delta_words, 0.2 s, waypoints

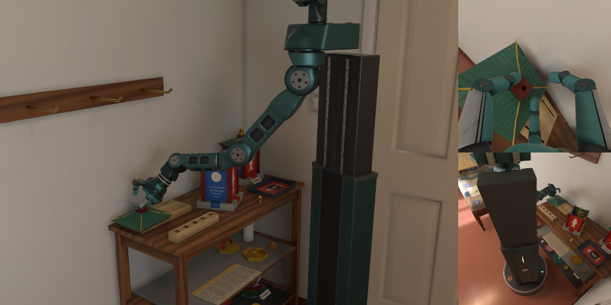R -361 676 1759, -63 62 48, 28 -39 88, 55, tips 0 -35 153, 31 18 153, -31 18 153. Base. Camera 782, 0 26 96, 100 1 0

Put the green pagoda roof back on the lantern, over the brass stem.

R left 1 down 23 away 2 close 1t500500500i499500500m501500500 B500500500
